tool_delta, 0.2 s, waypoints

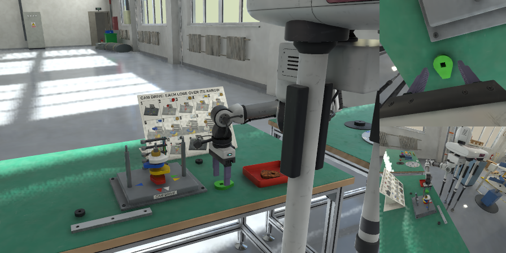R 101 525 1046, 0 100 -1, -38 1 93, 71. Base. Camera 1383, -1 30 95, 100 2 0

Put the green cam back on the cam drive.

R501501519 B500500500
